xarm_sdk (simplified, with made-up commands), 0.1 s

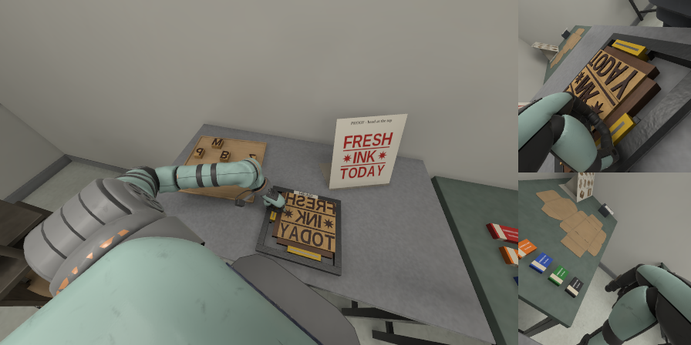R 397 -424 1166, 0 0 -100, 16 -99 0, 53, tips 12 -5 105, 13 84 105, 5 36 62. L 321 166 901, 0 -1 -100, -33 94 -1, 0, tips 14 -33 89, 16 -41 89, 5 -37 54. Base. Head 35 50. Camera 70 43 1472, 50 37 -78, 58 -81 -2
right.set_servo_cartesian([397.3, -423.6, 1165.7, -179.8, 0.0, 9.4])
right.set_gripper_position(560)
right.move_thumb(12.4, -5.4, 104.7)
right.move_index(12.7, 84.2, 105.4)
right.move_middle(5.4, 36.5, 62.0)
left.set_servo_cartesian([320.7, 166.1, 900.8, -179.6, -0.1, -160.8])
left.set_gripper_position(0)
left.move_thumb(14.3, -32.9, 88.7)
left.move_index(16.4, -41.4, 89.4)
left.move_middle(5.3, -37.0, 54.1)
base.move(0.0, 0.0, 0.0)
head.move(35.5, 50.0)

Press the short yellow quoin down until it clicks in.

right.set_servo_cartesian([398.7, -423.1, 1165.8, -179.9, 0.1, 9.4])
right.set_gripper_position(564)
right.move_thumb(13.2, -5.6, 105.5)
right.move_middle(5.4, 36.6, 61.7)
left.set_servo_cartesian([320.7, 167.3, 899.3, -179.9, 0.0, -160.8])
left.set_gripper_position(1)
left.move_thumb(16.4, -42.2, 85.3)
left.move_index(18.1, -34.6, 86.8)
left.move_middle(5.3, -37.7, 53.2)
head.move(35.4, 50.0)
